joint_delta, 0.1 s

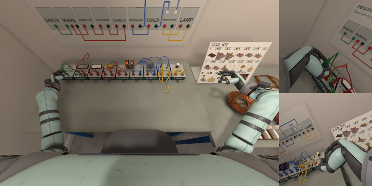R joints 5 23 44 108 105 -90 56, 429 -410 197, 40 85 -34, 91 -42 0, 11, tips 15 23 91, 14 56 91, 5 36 62. L joints 5 21 28 94 65 -34 56, 525 471 127, 83 -52 -18, -53 -85 3, 0, tips 14 -30 89, 16 -47 91, 5 -37 53. Torso joints 286. Base. Head 0 55. Camera 104 0 578, 50 0 -86, 0 -100 0

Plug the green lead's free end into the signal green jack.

R501500500499499500499501t500500500i500500501m500500499 L499532442407699618279500t504481489i504518486m500500500 B500500500 E500499
